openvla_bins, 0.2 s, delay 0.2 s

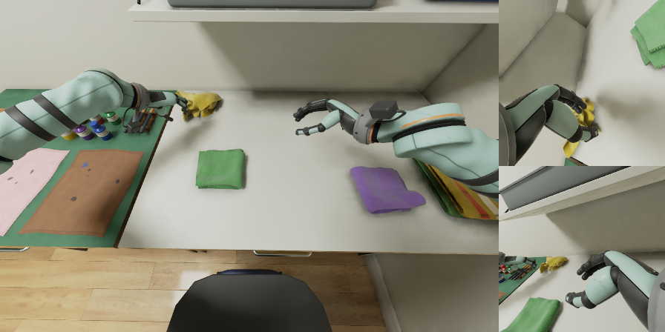R 114 -97 375, -85 22 48, 8 -84 53, 36, tips 13 15 104, 17 64 106, 3 64 105. L -234 -166 541, -1 24 97, -82 56 -15, 37, tips 13 -15 105, 18 -64 106, 4 -64 105. Base. Head 0 41. Camera 1226, 0 -54 -84

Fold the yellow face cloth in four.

128 128 128 128 128 128 115 128 128 128 128 128 128 128 128 128 126 127 133 137 130 150 116 128 128 128 128 128 128 128 128 128 128 128 128 128 128
